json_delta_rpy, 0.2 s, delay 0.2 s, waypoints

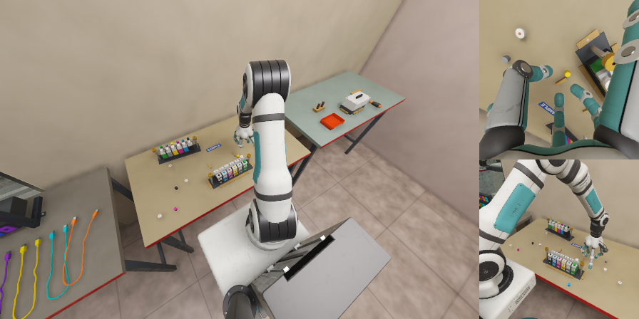R 540 -223 115, -1 0 -100, 4 100 0, 41, tips 0 -30 147, 112 -36 129, 17 22 146, -16 22 146, -112 -36 130. Base. Camera 4 147 861, 49 -31 -82, -53 -85 0

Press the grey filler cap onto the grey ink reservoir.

{"arm": {"position": {"x": 69.2, "y": -62.3, "z": -38.3}, "rotation": {"roll": -0.1, "pitch": -0.4, "yaw": 14.6}, "thumb": {"thumb_x": 0.0, "thumb_y": 2.1, "thumb_z": -0.2}, "index": {"index_x": 0.2, "index_y": 0.0, "index_z": -0.2}, "middle": {"middle_x": 0.3, "middle_y": 0.5, "middle_z": -0.2}, "ring": {"ring_x": -0.1, "ring_y": -0.1, "ring_z": -0.2}, "little": {"little_x": 0.2, "little_y": -0.2, "little_z": 0.2}}, "base": {"forward": -0.6, "left": 0.3, "turn_left": 0.0}}
